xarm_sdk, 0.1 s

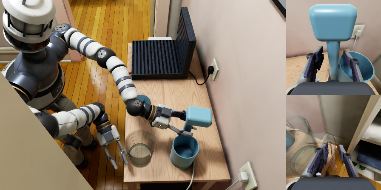R 490 -238 812, 60 -58 -54, -71 -70 -5, 31. L 723 -49 906, 94 10 -33, 11 -99 0, 60. Camera 667 -494 1654, -18 58 -80, 96 29 0
right.set_servo_cartesian([489.7, -237.8, 812.0, -175.3, -56.9, -49.6])
right.set_gripper_position(218)
left.set_servo_cartesian([723.3, -49.2, 905.9, -179.7, -70.5, 6.0])
left.set_gripper_position(427)

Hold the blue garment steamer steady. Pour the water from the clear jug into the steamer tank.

right.set_servo_cartesian([489.6, -237.2, 811.8, -175.1, -56.9, -49.7])
right.set_gripper_position(0)
left.set_servo_cartesian([723.2, -49.3, 905.8, -179.8, -70.5, 6.1])
left.set_gripper_position(143)
